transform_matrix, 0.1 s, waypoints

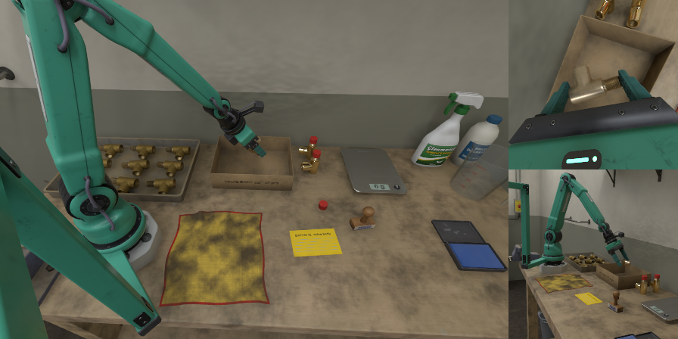R 448 -8 111, 56 -1 -83, -17 -98 -10, 89. Camera 35 -460 590, 48 53 -70, 74 -68 0
matrix: 0.813 -0.167 0.557 0.448 -0.194 -0.981 -0.010 -0.008 0.548 -0.100 -0.830 0.111; gripper: 0.089

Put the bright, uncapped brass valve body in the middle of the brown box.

matrix: 0.809 -0.178 0.560 0.447 -0.204 -0.979 -0.016 -0.008 0.551 -0.101 -0.829 0.085; gripper: 0.079
